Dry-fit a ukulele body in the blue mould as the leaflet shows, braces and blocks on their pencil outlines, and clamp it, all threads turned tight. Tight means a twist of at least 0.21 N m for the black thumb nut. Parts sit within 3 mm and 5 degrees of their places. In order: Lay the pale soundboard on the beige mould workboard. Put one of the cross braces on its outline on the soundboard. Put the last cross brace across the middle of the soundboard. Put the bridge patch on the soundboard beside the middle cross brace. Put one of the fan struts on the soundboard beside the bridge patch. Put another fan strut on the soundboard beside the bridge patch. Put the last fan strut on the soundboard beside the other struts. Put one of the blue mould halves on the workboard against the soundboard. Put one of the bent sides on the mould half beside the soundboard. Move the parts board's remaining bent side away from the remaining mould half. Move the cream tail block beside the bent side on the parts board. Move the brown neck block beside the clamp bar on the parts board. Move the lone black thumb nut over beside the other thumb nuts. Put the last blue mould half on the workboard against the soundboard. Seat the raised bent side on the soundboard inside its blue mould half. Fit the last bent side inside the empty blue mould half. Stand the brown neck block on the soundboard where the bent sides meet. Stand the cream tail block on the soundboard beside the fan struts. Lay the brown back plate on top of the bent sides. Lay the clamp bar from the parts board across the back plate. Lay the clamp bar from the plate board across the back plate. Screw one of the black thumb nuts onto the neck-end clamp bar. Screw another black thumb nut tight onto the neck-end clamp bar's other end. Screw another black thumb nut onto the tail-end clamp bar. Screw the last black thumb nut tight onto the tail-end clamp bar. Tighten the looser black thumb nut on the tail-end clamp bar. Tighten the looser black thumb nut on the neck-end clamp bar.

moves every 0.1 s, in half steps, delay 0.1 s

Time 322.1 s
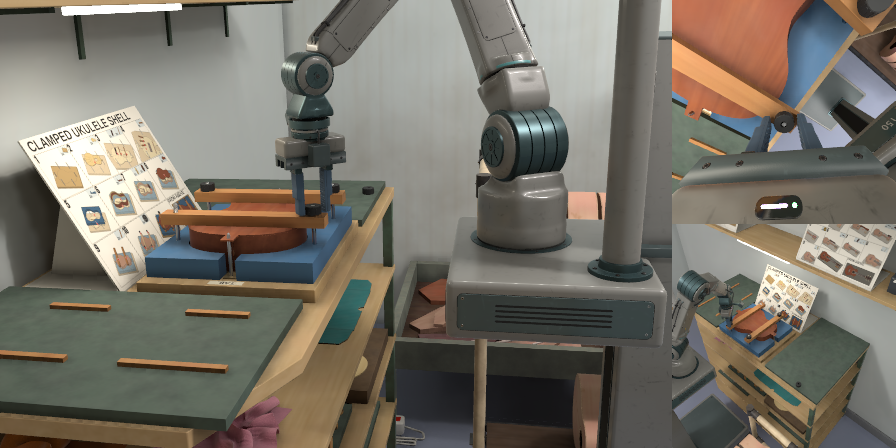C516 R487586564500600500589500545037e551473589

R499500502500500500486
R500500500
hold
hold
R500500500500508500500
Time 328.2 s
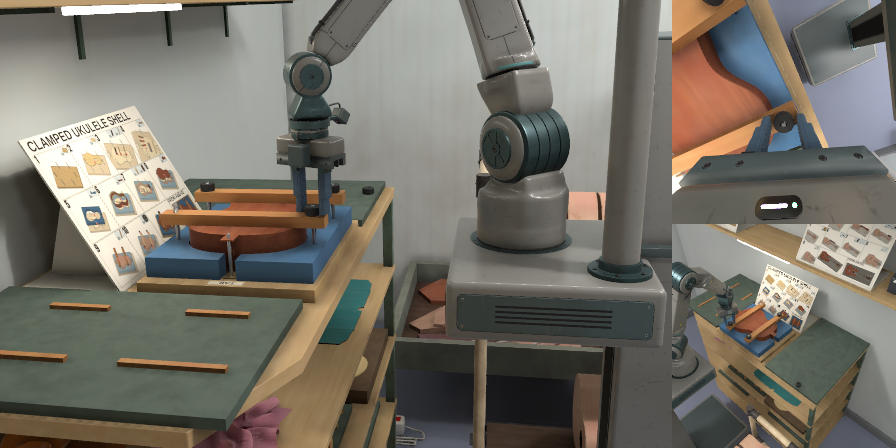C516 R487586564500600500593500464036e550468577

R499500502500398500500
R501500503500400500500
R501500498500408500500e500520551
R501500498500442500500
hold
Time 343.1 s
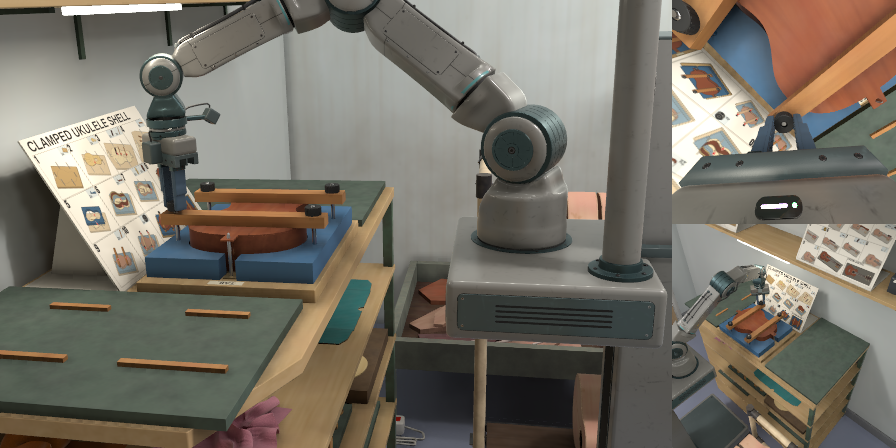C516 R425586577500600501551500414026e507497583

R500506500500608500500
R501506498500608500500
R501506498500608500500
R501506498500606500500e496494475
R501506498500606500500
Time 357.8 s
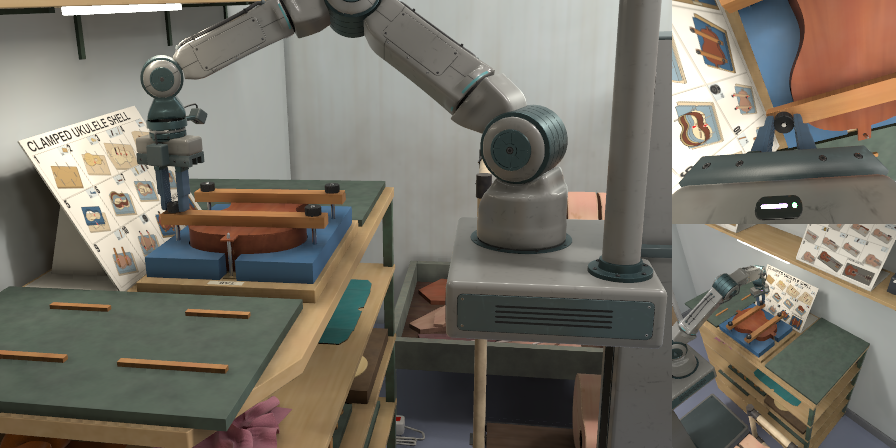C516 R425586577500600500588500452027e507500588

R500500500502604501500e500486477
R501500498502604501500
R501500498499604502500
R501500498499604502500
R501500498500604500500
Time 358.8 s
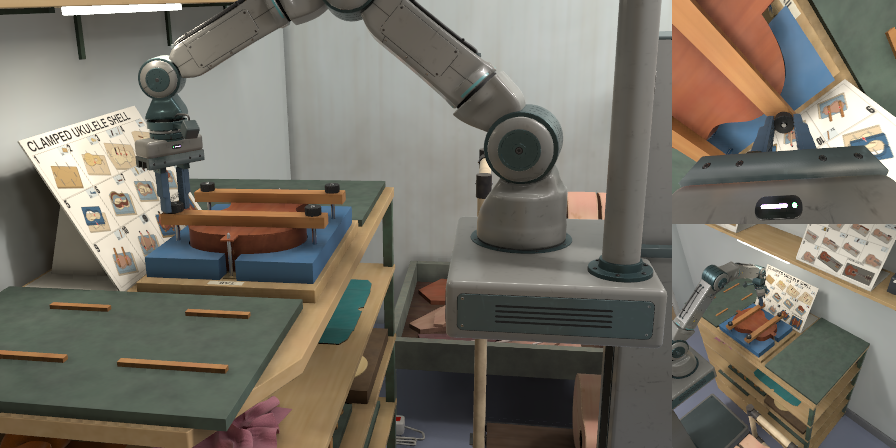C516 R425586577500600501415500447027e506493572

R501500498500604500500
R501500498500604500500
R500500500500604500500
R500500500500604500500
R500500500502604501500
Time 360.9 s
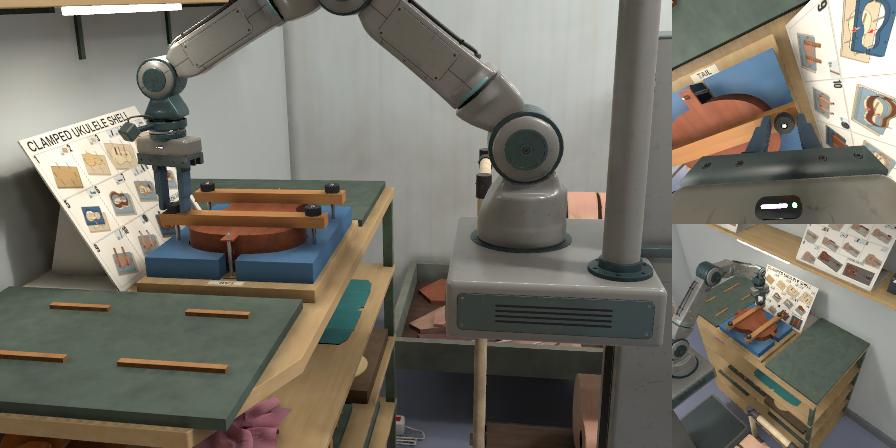C516 R425586577500600501404500528036e505492565

R499500502500396500500
R500500500501396498500
R500500500501396498500
R500500500500396500500
R502500501500396500500
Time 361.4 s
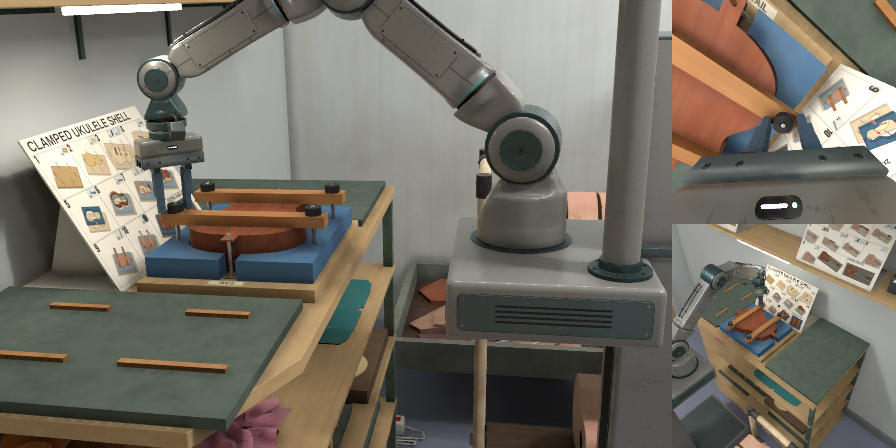C516 R424586577500600501424500435036e506494572

R502498501500396500500e503508534
R500498500501396498500
R500500500501396498500
R501502498498396499500
R500500500498396499500
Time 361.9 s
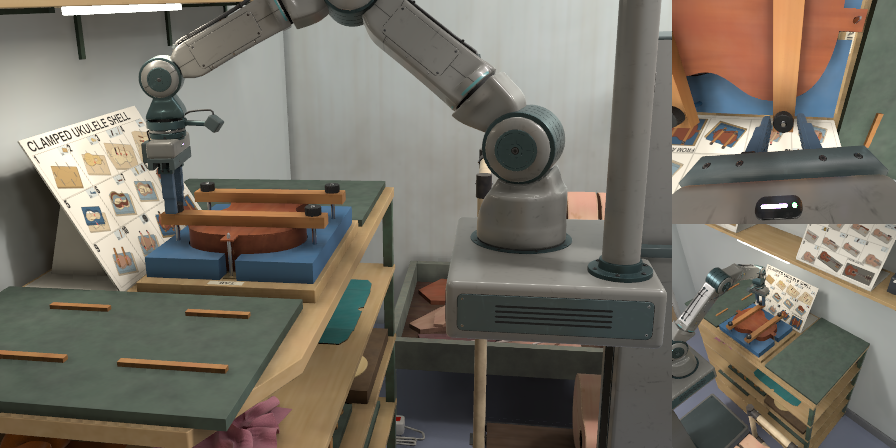C516 R425586577500600501513501401036e507496580

R499498502500396500500
R500500500500396500500
R501500498501396498500e503516532
R500500500500396500500
R499500502500396500500
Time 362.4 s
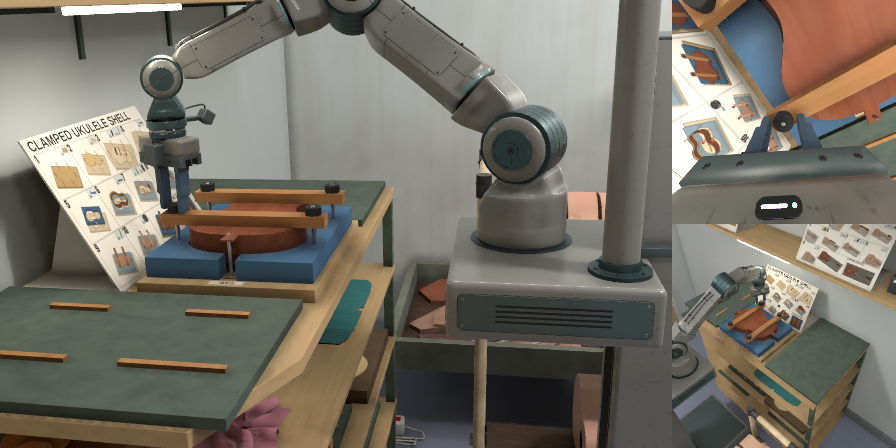C516 R425586577500600501590500457036e507500588

R502500501500396500500
R500500500500396500500
R500500500500396500500
R500500500500396500500e500522528
R500500500500396500500
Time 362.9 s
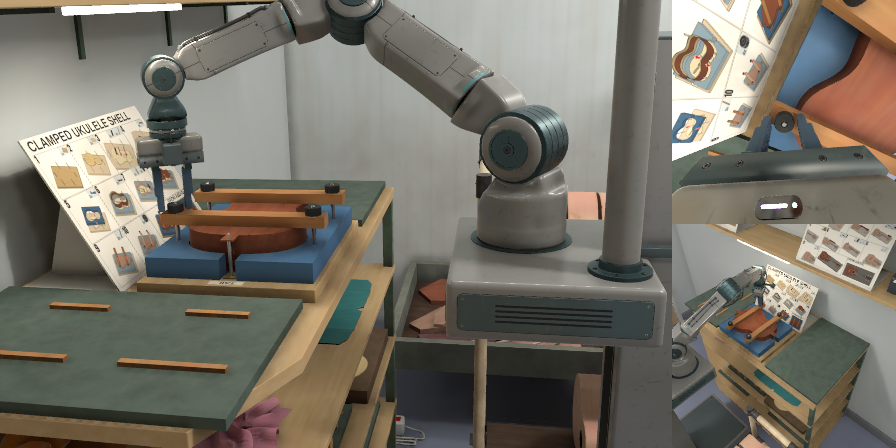C516 R425586577500600500585500552036e507504595

R500500500501398498500
R500500500500398500500
R500500500500402500500
R502500501500440500500e500516516
R500500500500480500500
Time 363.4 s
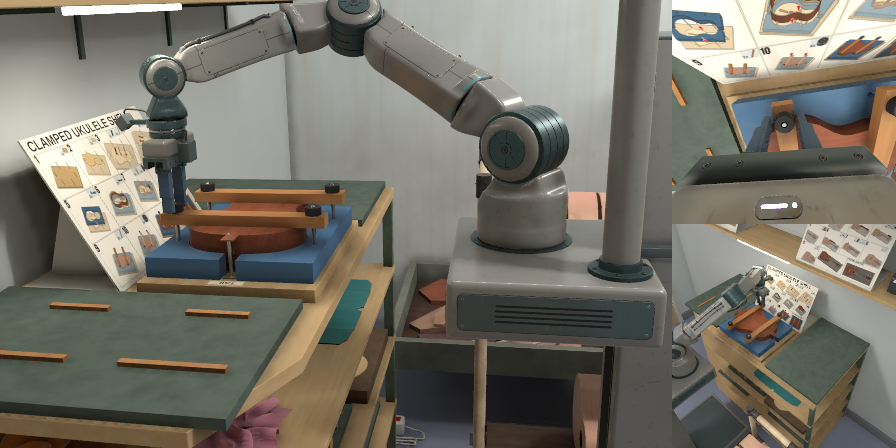C516 R425586577500600501518499598036e507509600

hold
hold
R500500500500500500463
hold
hold
hold
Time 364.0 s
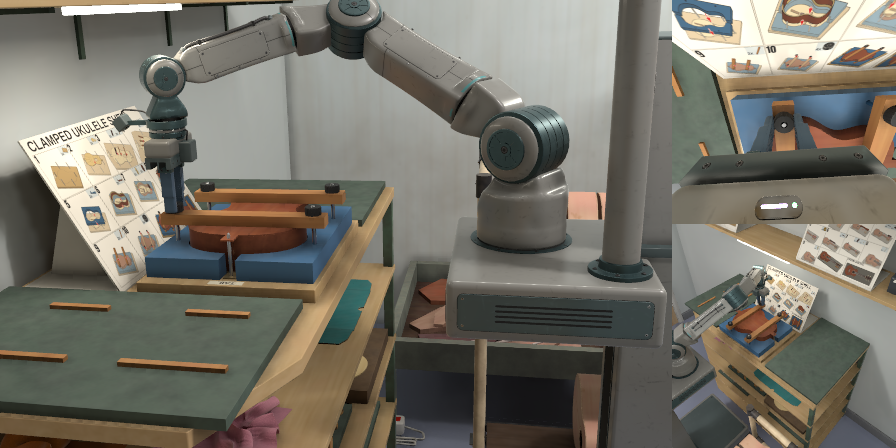C516 R425586577500600501516499599027e507510600

R501500498500508500500
R501500498500544500500
R501500498500584500500
R501500498500602500500
R501500498500604500500
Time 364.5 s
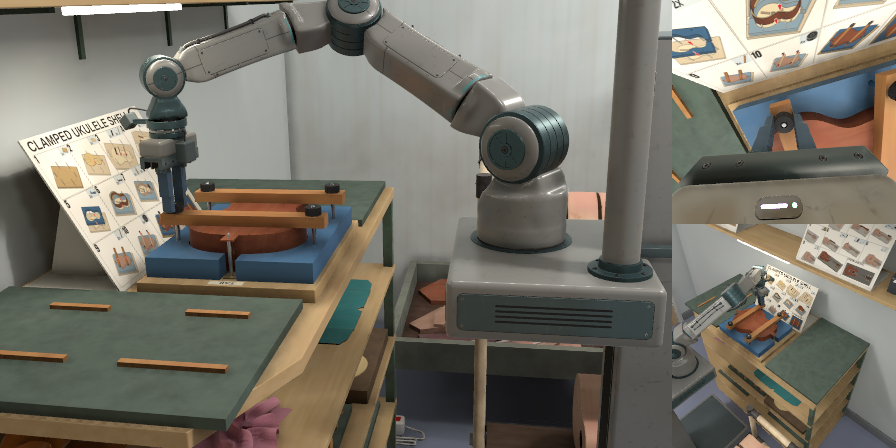C516 R425586577500600501556499583027e507506597

R501500498500604500500e501482482
R501500498500604500500
R501500498499604502500
R501500498499604502500
R499500497500604500500
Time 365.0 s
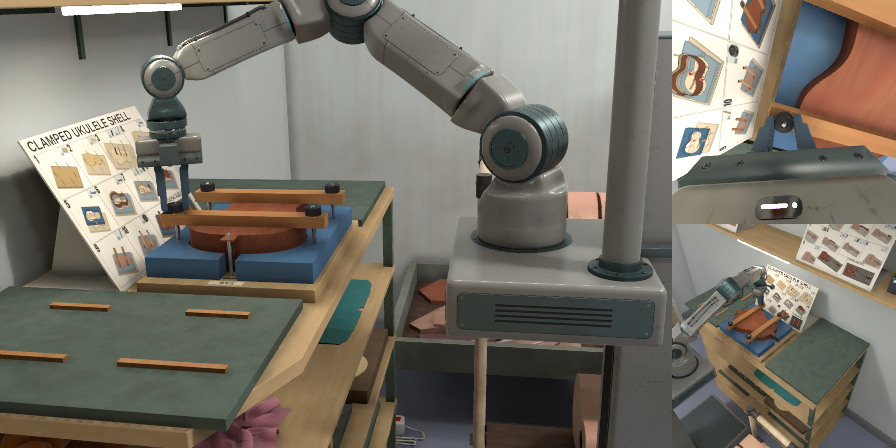C516 R425586577500600500600500499027e507501591

R499500497500604500500
R499500497500604500500e500488477
R499500497500604500500
R499500497500604500500
R498500499502604501500
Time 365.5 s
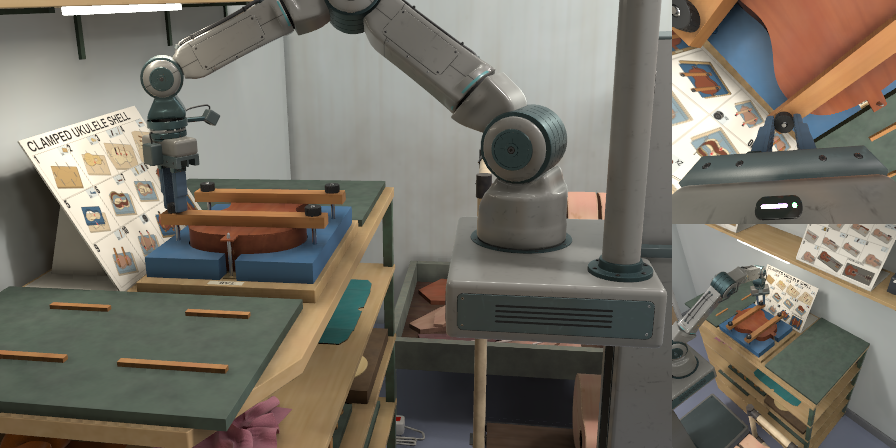C516 R425586577500600500554500416027e507497583

R498500499502604501500
R498500499501604503500
R498500499501604503500e500492477
R498500499500604500500
R498500499500604500500
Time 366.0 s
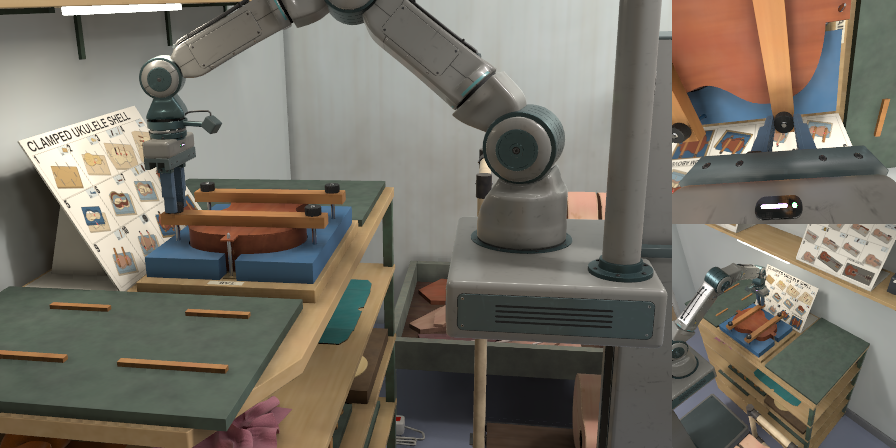C516 R425586577500600501459500409027e506495576

R498500499500604500500
R498500499502604501500
R498500499502604501500
R498500499500604500500
R500500500499604502500
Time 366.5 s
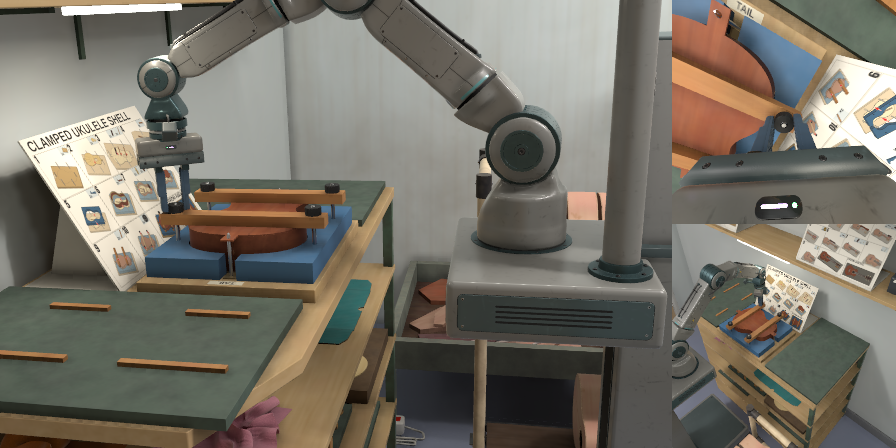C516 R425586577500600501401500484027e505493567

R500500500501604503500e497496477
R500500500502604501500
R500500500500604500500
R500500500500604500500
R501500498502606501500
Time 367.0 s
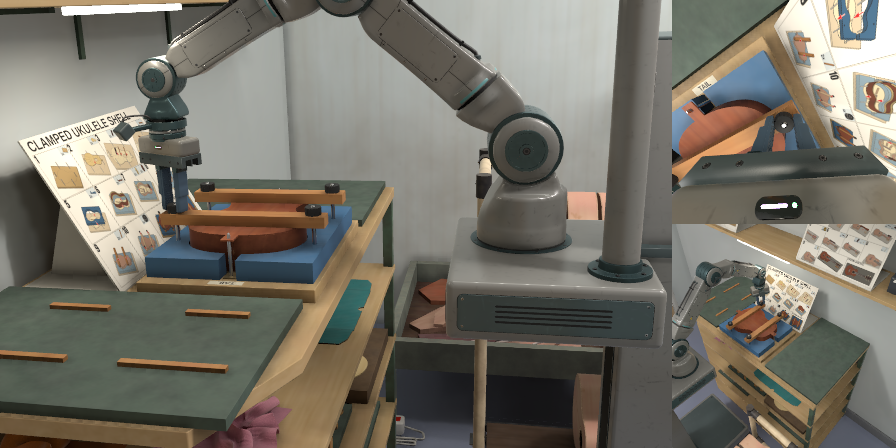C516 R425586577500600500432500574027e504493560

R501500498502598501500
R501500498500562500500
hold
R503500499500506500500
hold
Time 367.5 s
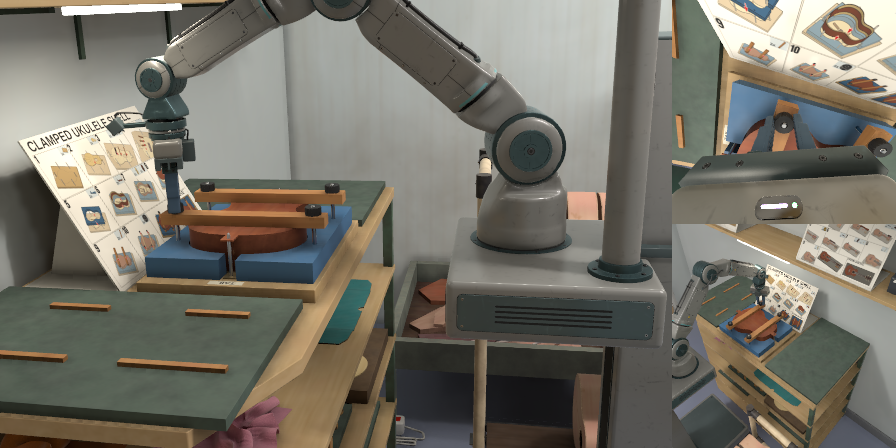C516 R424586577500600501482499598026e503493556

R503500499500502500511
hold
hold
R500500500
hold
hold
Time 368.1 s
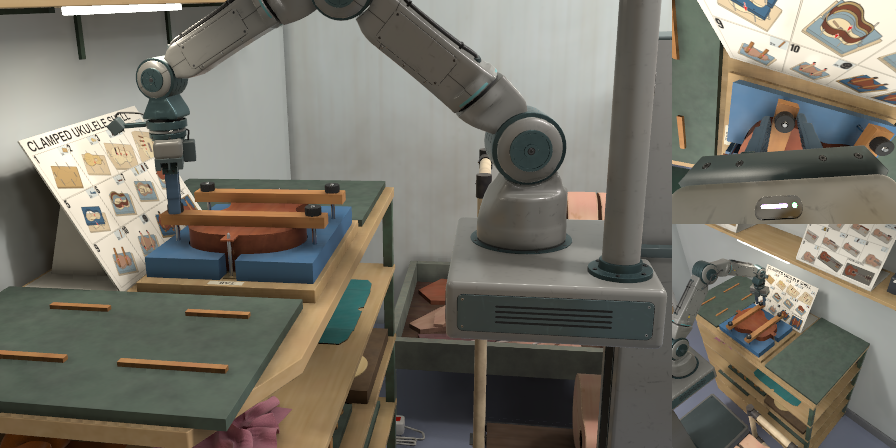C516 R425586577500600501483499599037e503493556

R502482501500498500500
R504466500500494500500
R513468498500482500500
R522480494500468500500
R535490492500452500500
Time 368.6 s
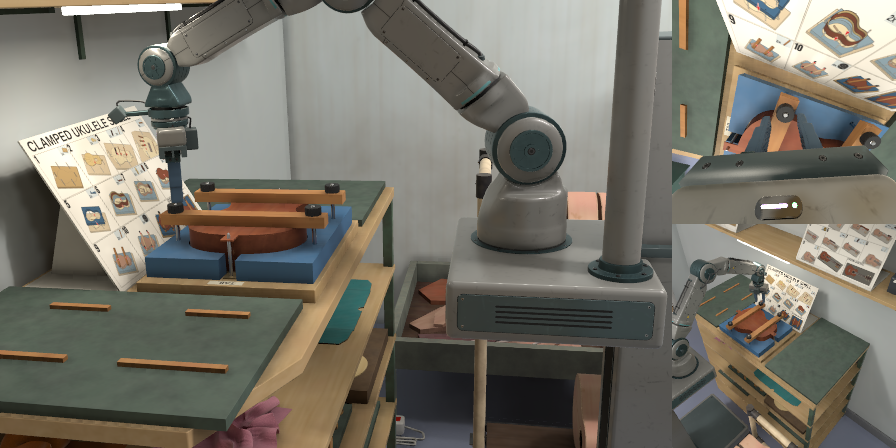C516 R427581576500600501470499595037e507489556

R543492493500438500503e536466518
R548496493498432499500
R548498493498430499500
R548498489500430500500
R548496489500432500500
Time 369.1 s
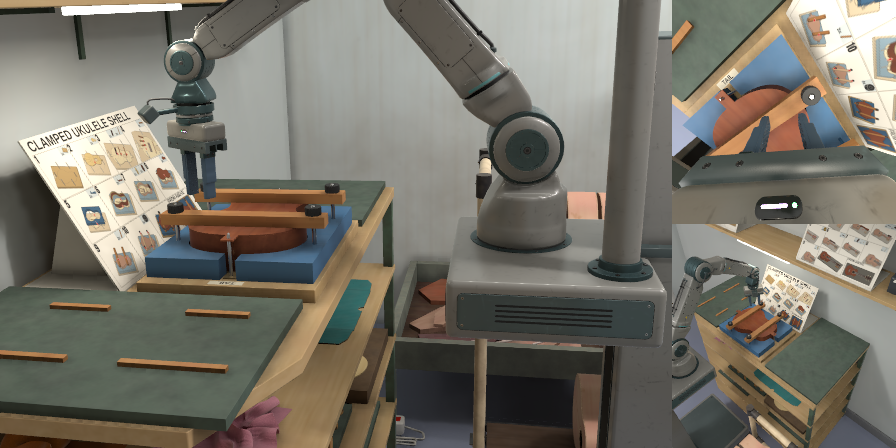C516 R440580574499600500419499559040e517480560

R549496491500432500500
R548498493501430498500
R547498490499430497500
R547500490498430499500
R547500490500432500500
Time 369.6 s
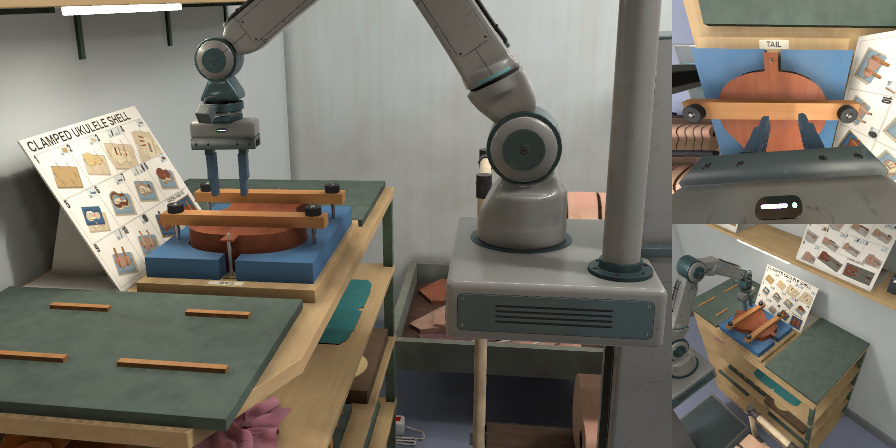C516 R453579571500600500400500496040e528474562

R549500491500432500500
R547500490500430500500
R547502490500430500500
R549502491501430498500
R549502491499430497500
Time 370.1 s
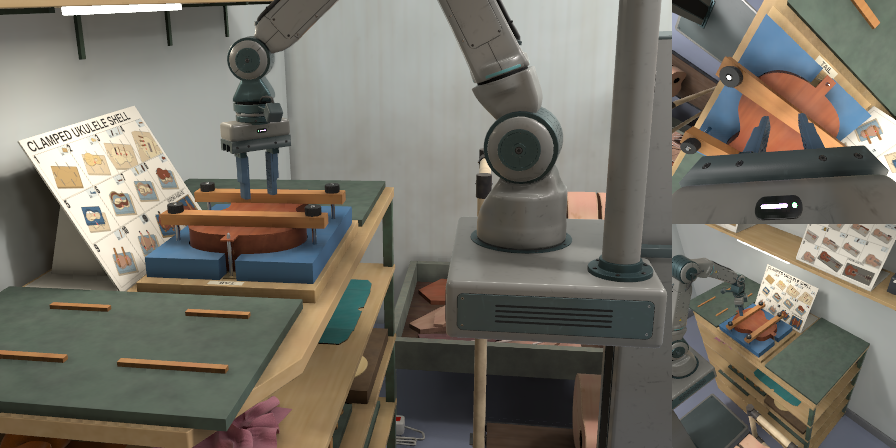C516 R466579568499600500424500435040e538469563

R547504490498432499500
R547504490500432500500
R549502491500430500500
R547502490501430498500
R544504491501434498500
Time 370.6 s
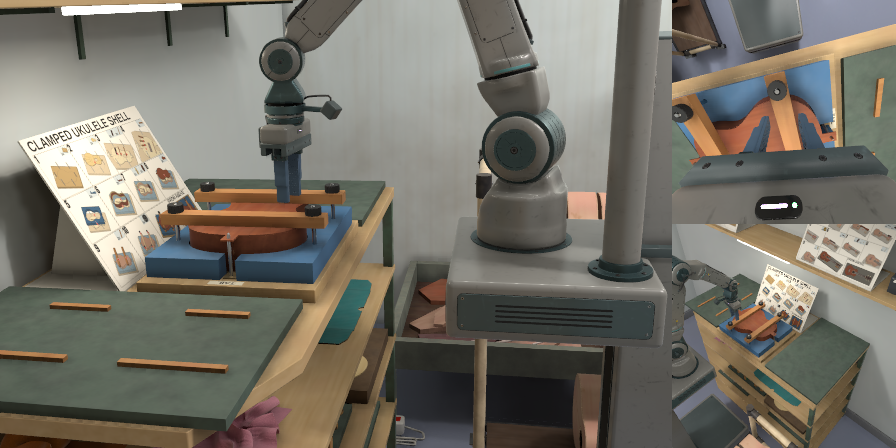C516 R479580565500600500479500402040e547466561

R539504493500442500500
R531502495500456500500
R521500496498470499500
R510500499498486499500
hold
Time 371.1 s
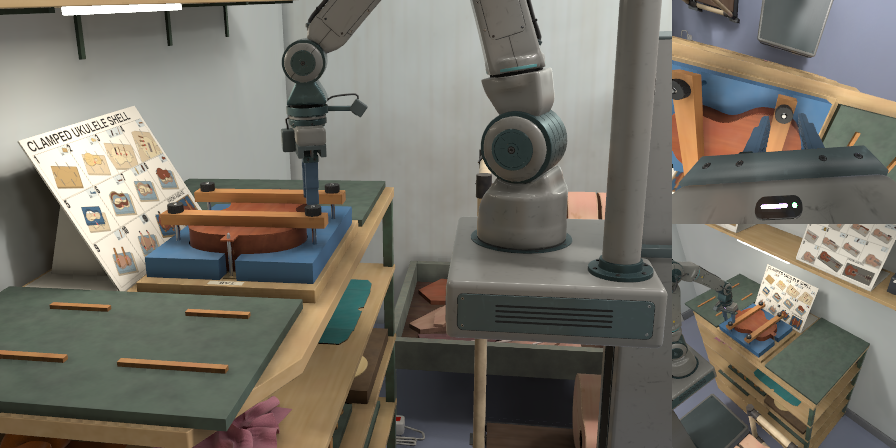C516 R487581564500600500516500401040e553464559

hold
hold
R500512500
R500522500
R500526500
R500522500
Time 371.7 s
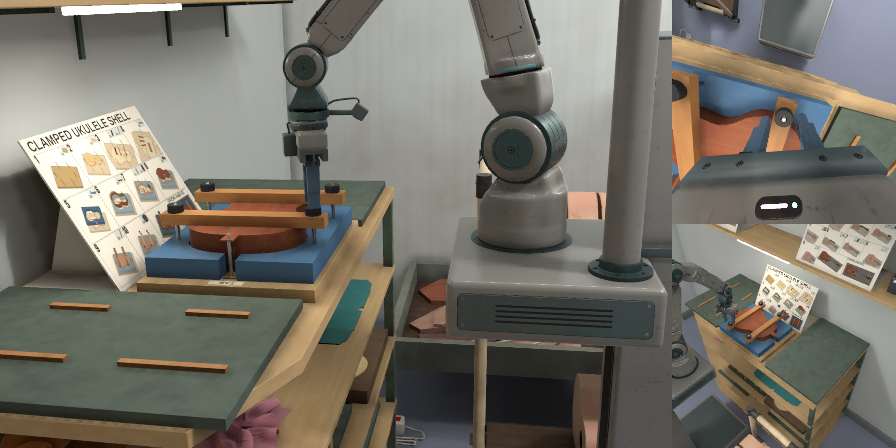C516 R487584564500600500516500401040e550465561

R500512500
hold
hold
R500500500500500500460
hold
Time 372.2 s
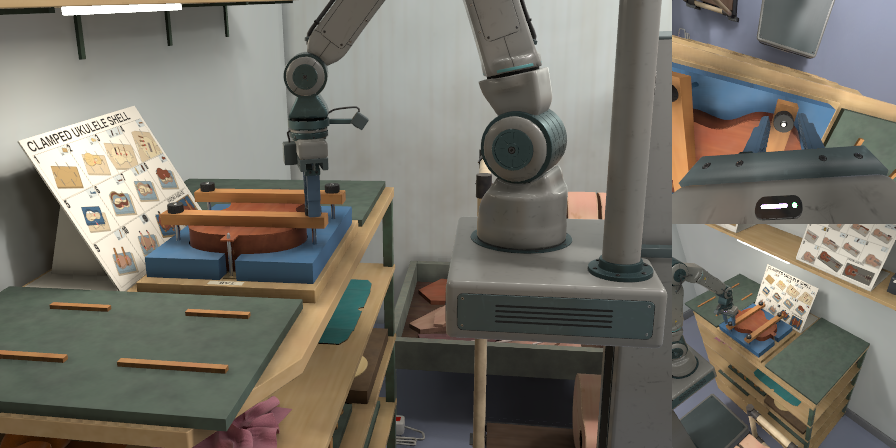C516 R487586564500600500516500401038e549465561

hold
hold
R500500500500508500500
R500500500500544500500
R500500500500584500500
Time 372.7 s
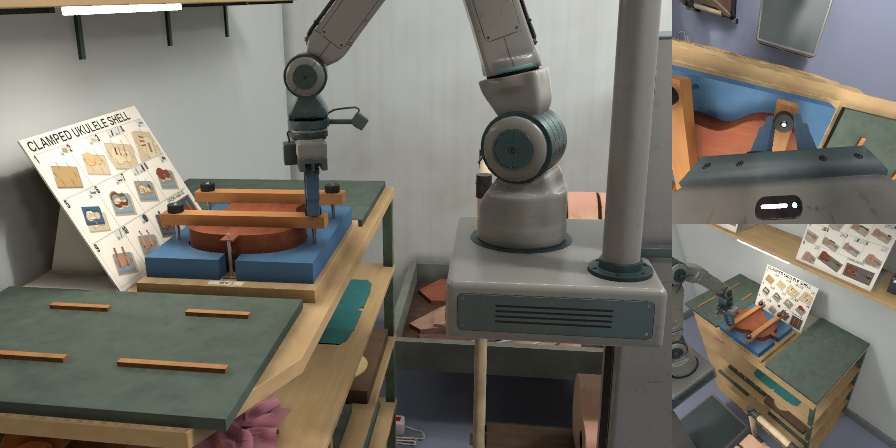C516 R487586564500600500502500400027e549465561

R500500500501602498500
R500500500501604498500
R500500500500606500500e499500497
R498500499502606501500
R498500499501606498500
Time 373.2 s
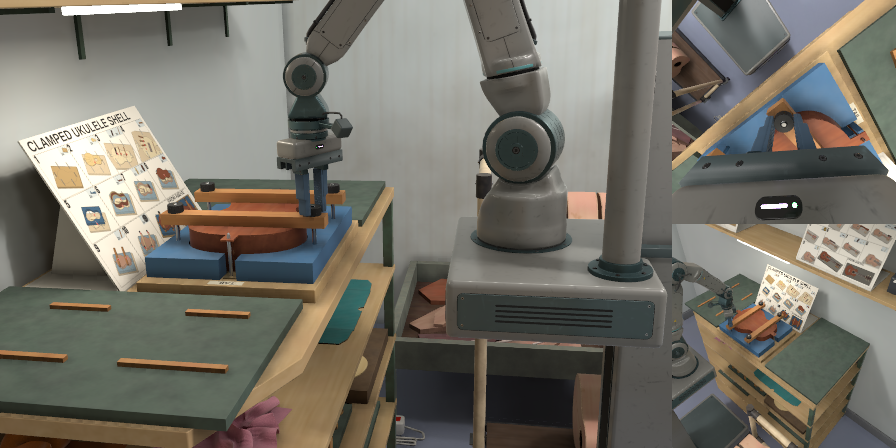C516 R487586564500600500418500443027e548465559

R498500499500606500500
R498500499500606500500
R498500499500606500500
R498498499500608500500
R498498499502608501500
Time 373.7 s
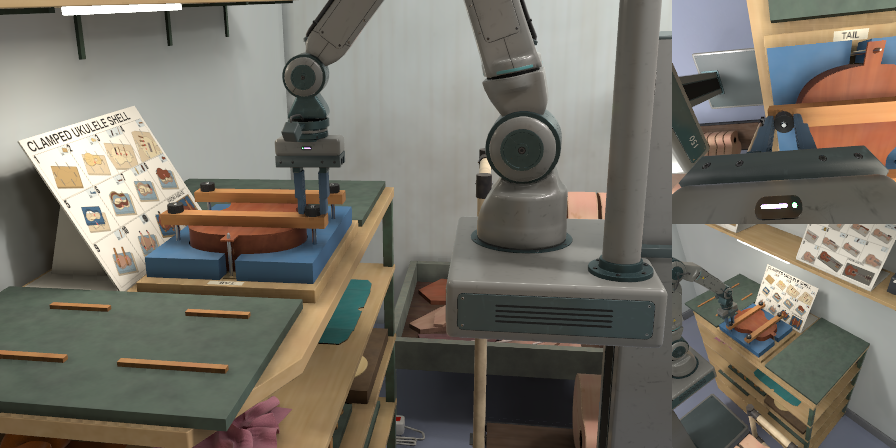C516 R487586564500600500408501538027e548465557

R498498499502606501500
R498498499500600500500
R499498502500564500500
R501500503500524500500
R502500501500506500500
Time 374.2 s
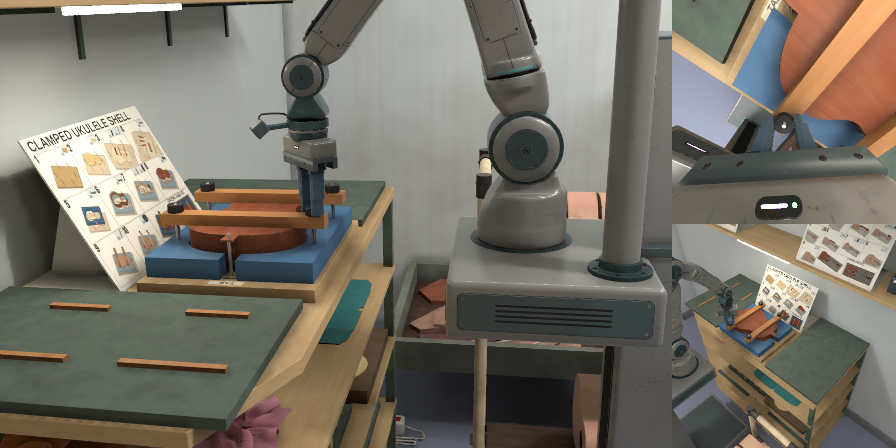C516 R487586564500600500451500587027e548465555

hold
hold
R500500500500500500510
hold
hold
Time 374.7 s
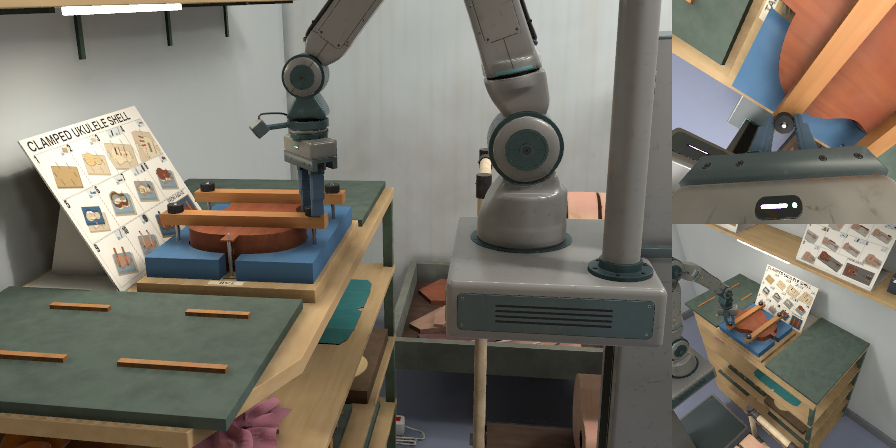C516 R487586564500600500452500588037e548465555

hold
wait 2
R501480503500498500500
R501464505500494500500
R503466511500480500500
R504478521500464500500
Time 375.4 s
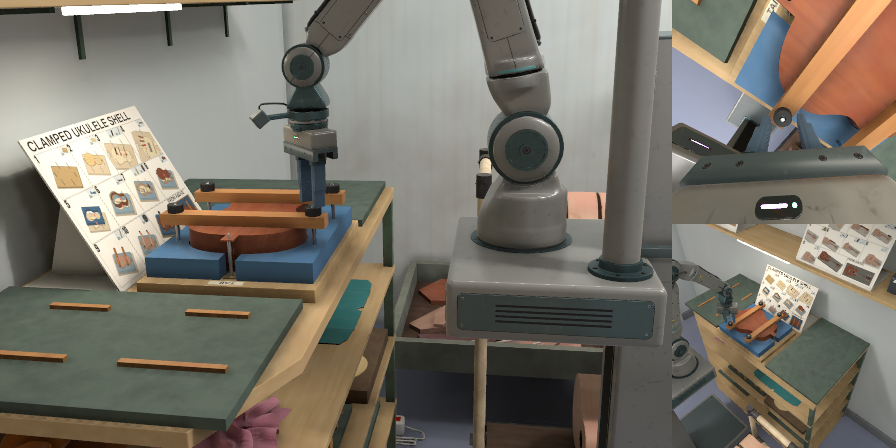C516 R487581565500600500446500584037e552464555

R505490531500448500500
R508494537500436500503
R509494540500430500500
R508494542500428500500
R507496543500426500500
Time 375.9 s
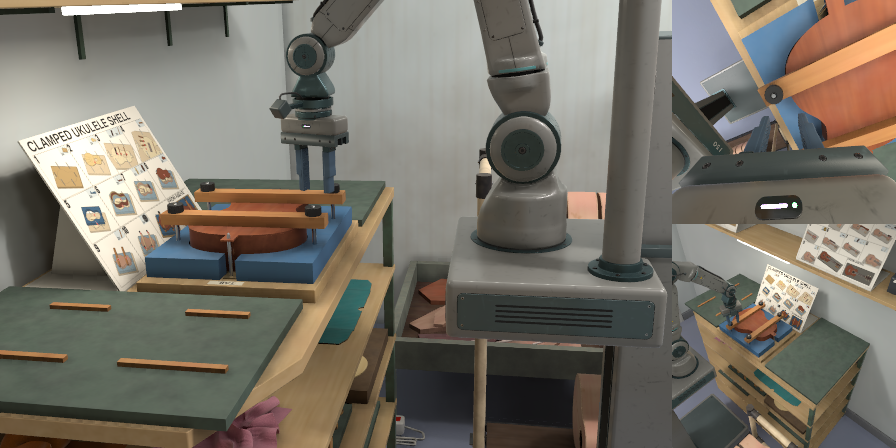C516 R489579575500600500408500539040e554464557

R507496543500426500500
R508498542500428500500
R508498542500428500500
R508500542500426500500
R508500542500426500500
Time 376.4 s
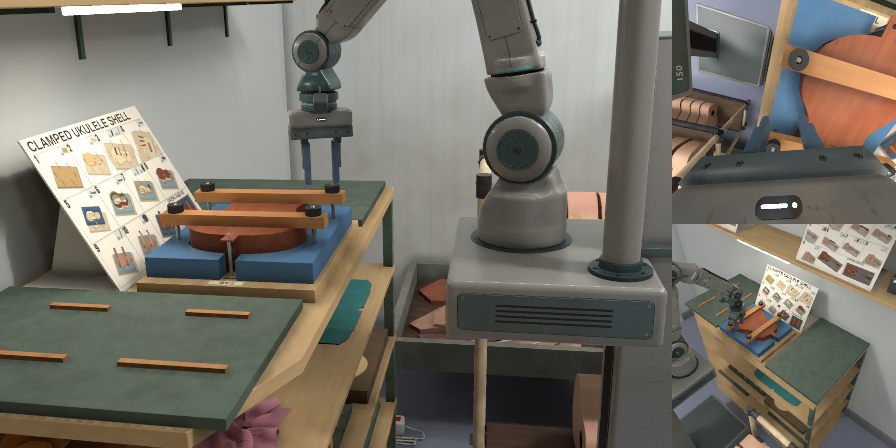C516 R491578587500600499404500471040e554464560

R508502542500428500500
R508502542500428500500
R508502542502426501500
R509504540502428501500
R508504537501436498500
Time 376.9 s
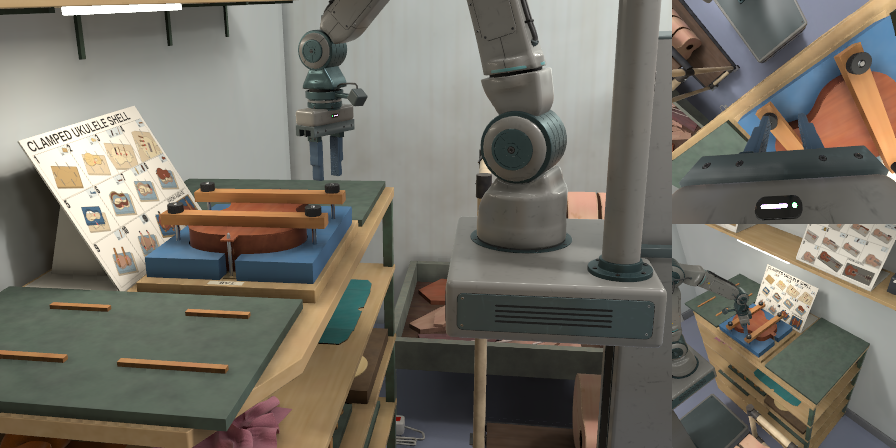C516 R494579598500600500445500417040e553464564

R507504532501446498500
R504508521500462500500
R503512511500480500500
R500508504500492500500
Re505502507
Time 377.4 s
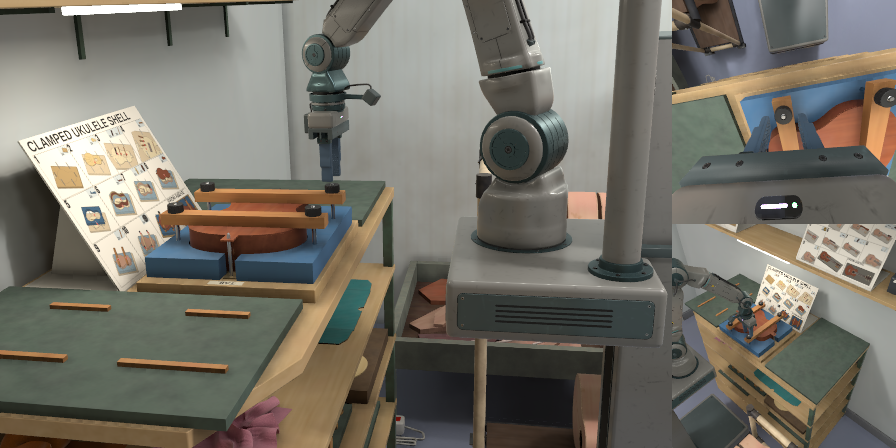C516 R495581603500600500473500404040e551465567

R500500500
hold
hold
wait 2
R500512500
R500522500
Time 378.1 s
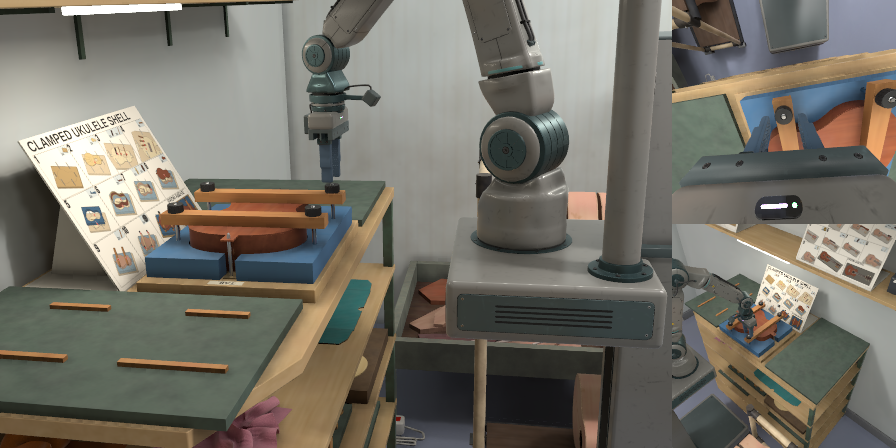C516 R495581603500600500472500404040e552466568

R500526500
R502522501
R500512500
R500504500
hold
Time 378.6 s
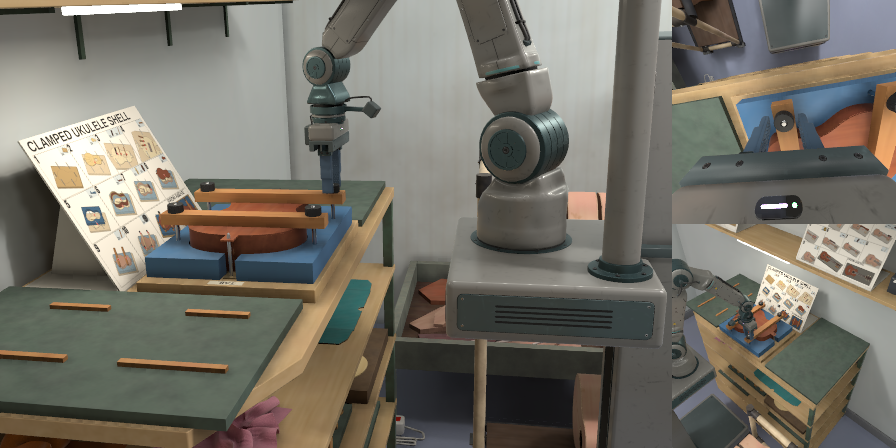C516 R495586603500600500472500404040e549467570

hold
R500500500500500500460
hold
hold
hold
R500500500500524500500
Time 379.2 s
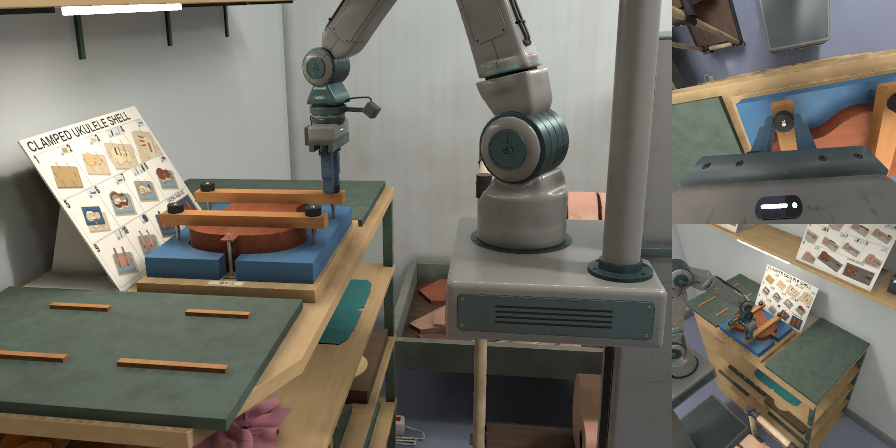C516 R495586603500600500472500404027e549467570

R500500500500566500500
R500500500500596500500
R501500498500604500500
R501500498500606500500
R501500498500606500500
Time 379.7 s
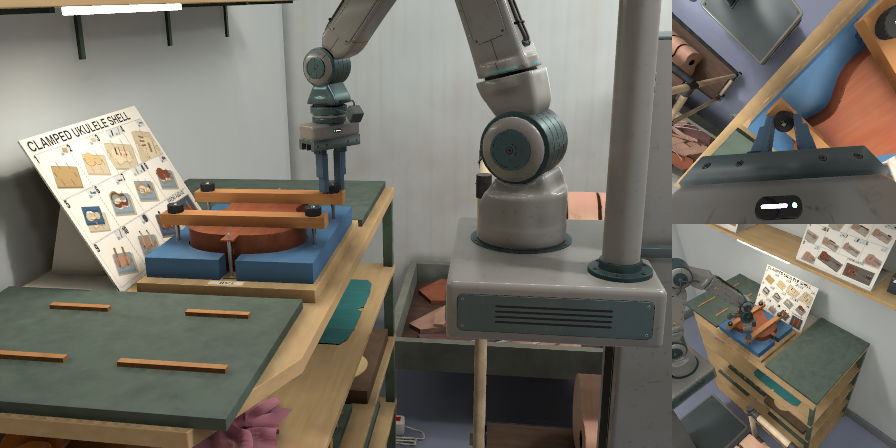C516 R495586603500600500411500455027e548467568

R498500499500606500500
R498500499500608500500
R498500499500608500500
R500500500500606500500
R499500502500606500500
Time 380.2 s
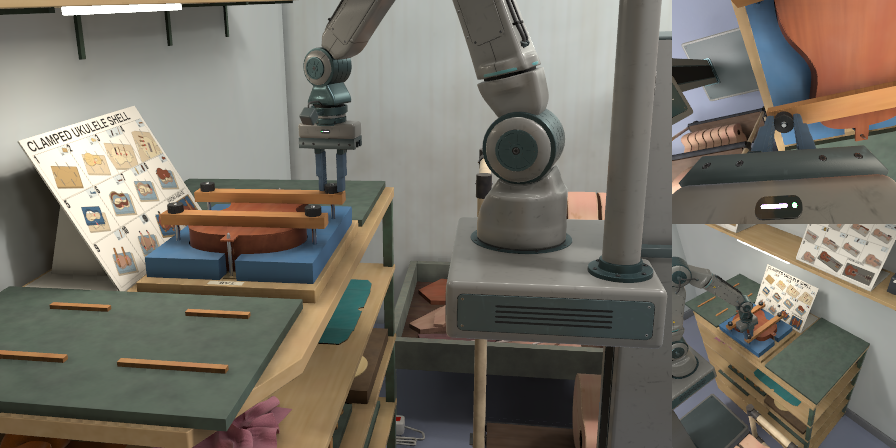C516 R495586603500600500414500550026e546467565

R499500502500608500500
R500500500501608498500
R500500500501608498500
R500500500500584500500
R500500500500542500500
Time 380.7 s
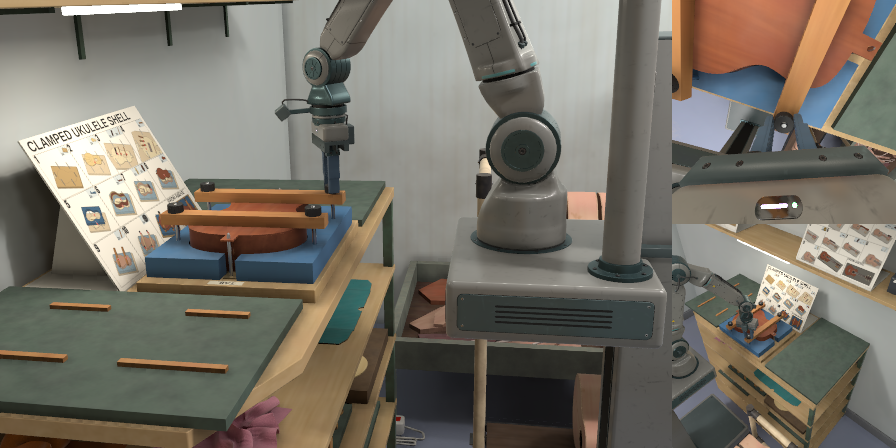C516 R495586603500600500488500599027e544467562

hold
hold
R500500500500502500511
hold
hold
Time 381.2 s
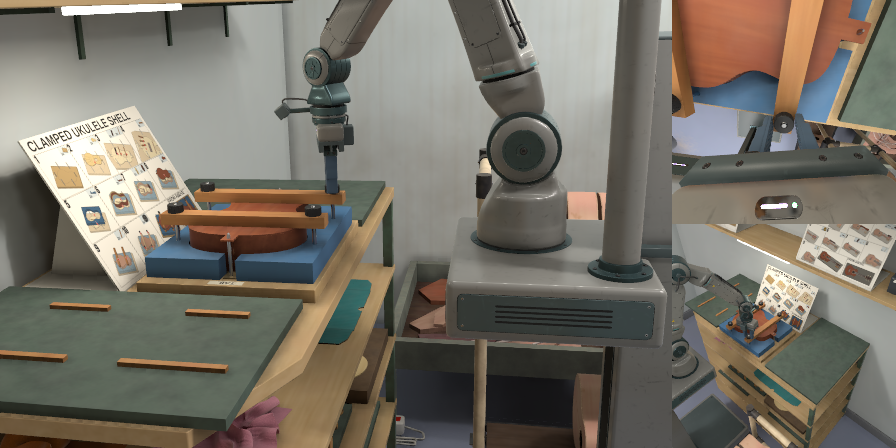C516 R495586603500600500494500600037e544467562

hold
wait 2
R500484500
R500464500
R503444499
R504430498
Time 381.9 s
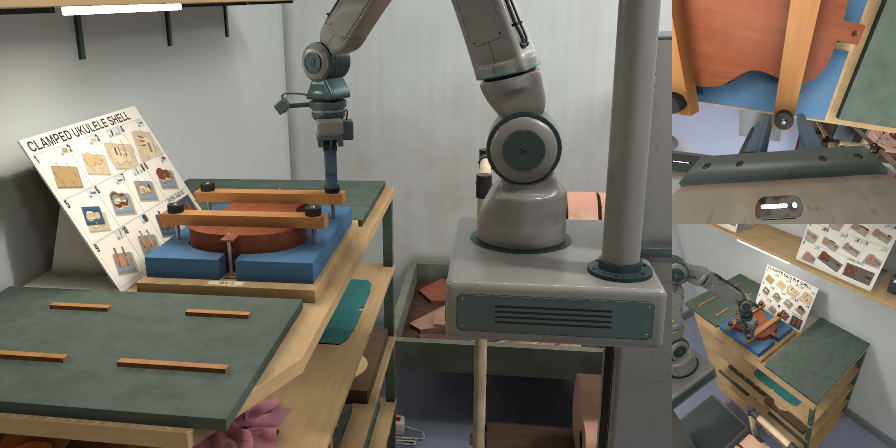C516 R495581603500600500494500600037e549465560

R507422495
R512420491
R515422490
R518430489
R514448492
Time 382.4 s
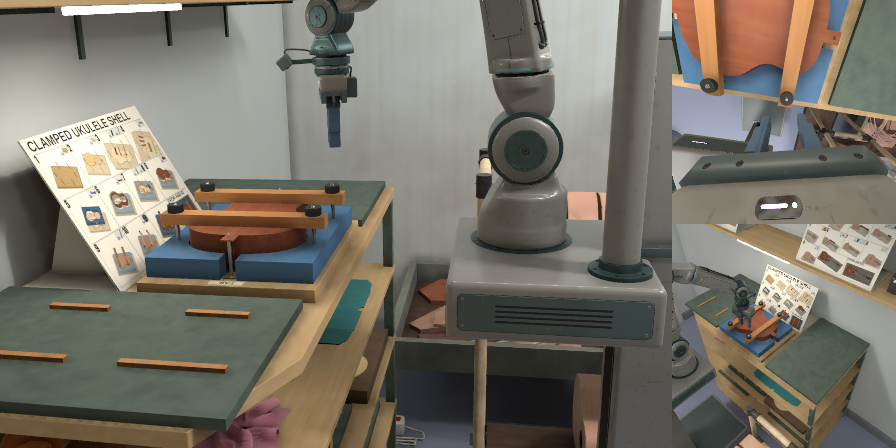C516 R498562601500600500494500600037e562463557

R510468494
R504486498
hold
hold
hold
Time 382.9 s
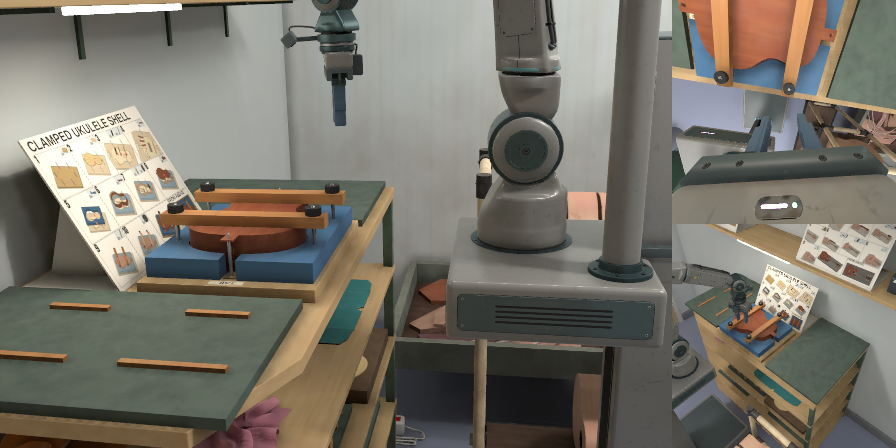C516 R500554600500600500494500600037e568462556

hold
hold
hold
hold
hold
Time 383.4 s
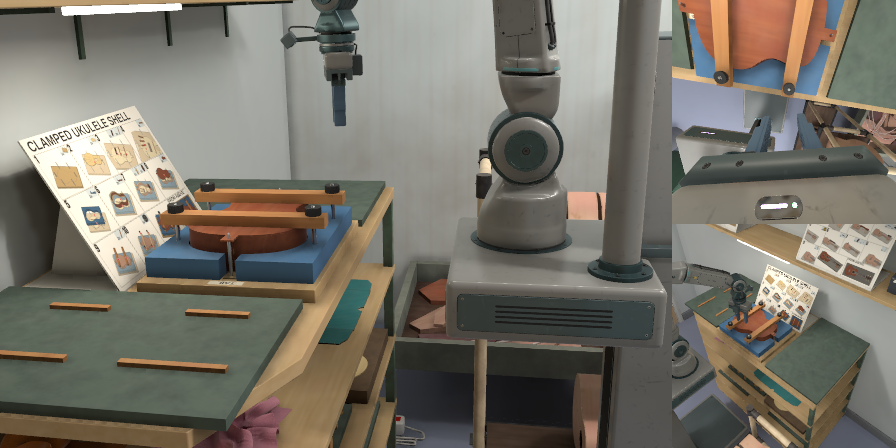C516 R500554600500600500494500600037e568462556

hold
hold
hold
hold
hold
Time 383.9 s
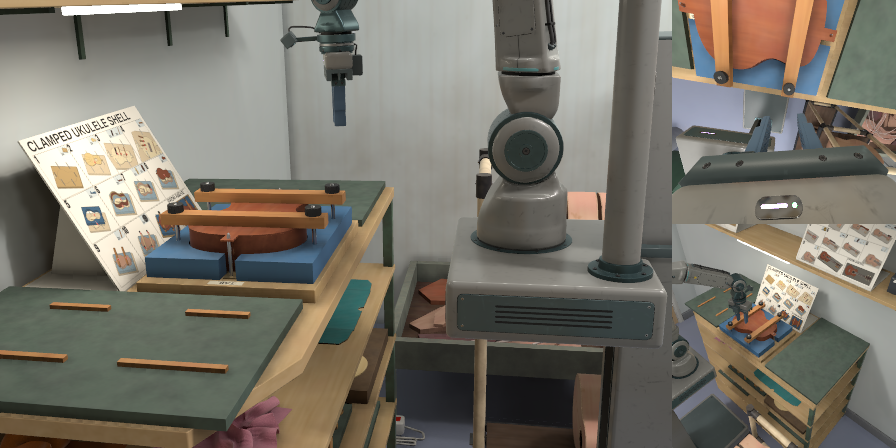C516 R500554600500600500494500600037e568462556

done
